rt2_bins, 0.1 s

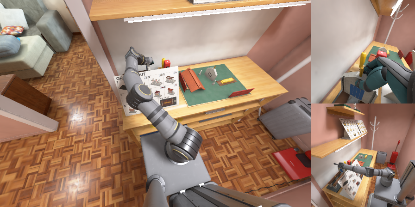R 687 22 202, 56 -2 -83, -3 -100 1, 13, tips 12 26 104, 17 52 105, 3 52 105. Base. Head -15 58. Camera 7 142 715, 51 -14 -85, -26 -97 0

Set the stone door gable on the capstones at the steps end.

0 128 128 126 128 128 128 255 128 128 128 128 128 128 128 128 128 128 128 128 128 128
